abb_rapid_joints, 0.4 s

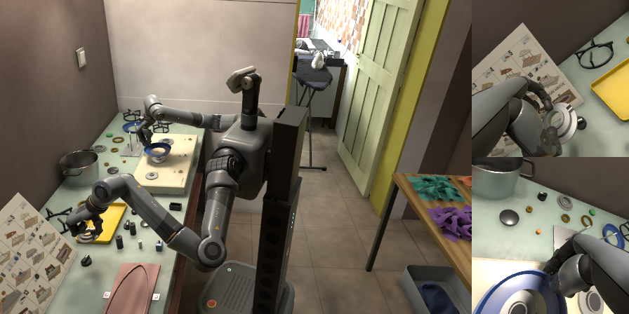R joints 54 39 -38 101 50 -105 63, 601 -118 937, -31 6 -95, 93 -18 -32, 0, tips 16 43 122, 24 54 124, 6 52 124, -14 43 56. L joints -23 57 42 128 57 -87 26, 403 535 969, 0 0 -100, -93 -36 0, 15, tips 17 -24 108, 26 -66 110, 6 -45 63, -14 -43 57. Torso joints 574. Base. Camera -318 1164 1762, 29 -82 -50, -93 -36 4
T_ROB_R: MoveAbsJ [54.2,38.7,-38.2,101.3,50.2,-105.2,63.5], vmax, fine, tool0;
T_ROB_R: g_MoveTo 0.0;
T_ROB_R: Set_thumb [15.7,42.8,122.5];
T_ROB_R: Set_index [24.1,54.2,124.0];
T_ROB_R: Set_middle [5.6,52.4,124.0];
T_ROB_R: Set_ring [-13.6,42.8,56.4];
T_ROB_L: MoveAbsJ [-23.5,57.0,42.3,128.2,57.1,-86.9,26.3], vmax, fine, tool0;
T_ROB_L: g_MoveTo 14.9;
T_ROB_L: Set_thumb [16.6,-24.1,108.4];
T_ROB_L: Set_index [25.7,-66.1,109.5];
T_ROB_L: Set_middle [5.6,-44.7,63.2];
T_ROB_L: Set_ring [-13.6,-43.1,57.0];
Set_torso [573.5];
Set_base [0.0,0.0,0.0];

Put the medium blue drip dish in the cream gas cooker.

T_ROB_R: MoveAbsJ [54.4,38.1,-38.5,101.2,50.1,-105.2,63.9], vmax, fine, tool0;
T_ROB_R: g_MoveTo 0.1;
T_ROB_R: Set_thumb [25.6,87.7,90.5];
T_ROB_R: Set_index [22.2,28.3,109.1];
T_ROB_R: Set_middle [5.6,29.9,108.2];
T_ROB_R: Set_ring [-13.5,42.9,56.5];
T_ROB_L: g_MoveTo 0.2;
T_ROB_L: Set_thumb [18.4,-32.5,105.0];
T_ROB_L: Set_index [24.7,-57.1,105.3];
T_ROB_L: Set_middle [5.6,-44.7,63.1];
T_ROB_L: Set_ring [-13.4,-42.8,57.3];
